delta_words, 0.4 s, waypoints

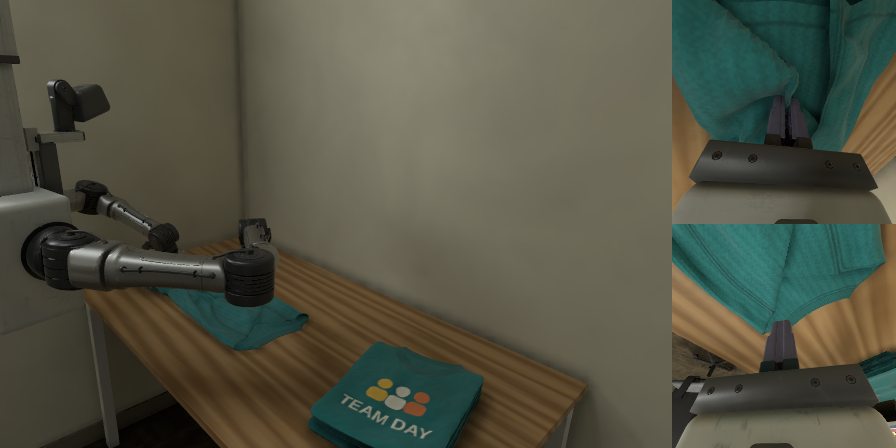R -214 558 1168, 0 100 1, 95 -1 32, 0. L -554 657 1471, -1 95 32, 62 -24 74, 4. Base. Camera 690, 1 29 96, 100 -3 0

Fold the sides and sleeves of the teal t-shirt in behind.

R right 0 tipaway 0 open 1 L up 2 tipaway 0 open 1 B500500499
